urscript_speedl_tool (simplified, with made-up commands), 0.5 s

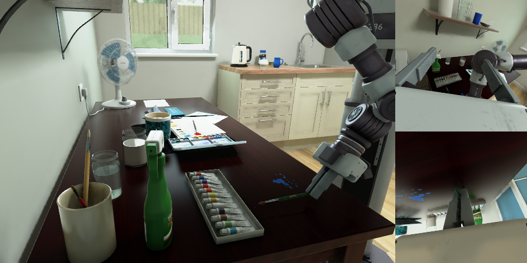R 282 355 551, -56 81 -16, 27 0 -96, 3. L 387 -130 461, -95 7 29, 29 -1 96, 104. Camera 371, 0 32 95, 100 -1 0

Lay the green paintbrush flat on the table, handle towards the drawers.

right: speedl(in_tool([0.008, 0.000, 0.011, 0.01, 0.06, -0.01]), a=5)
right: rq_move(255)
left: speedl(in_tool([0.000, 0.000, 0.000, 0.00, 0.00, 0.00]), a=5)
left: rq_move(0)
